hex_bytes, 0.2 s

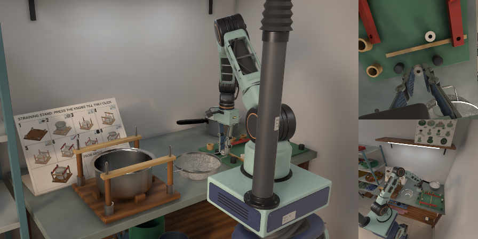R 200 643 1536, -1 100 0, 60 0 -80, 21. Base. Camera 1551, 0 32 95, 100 -1 0

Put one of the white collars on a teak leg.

7577E4614800800800FFF800800800
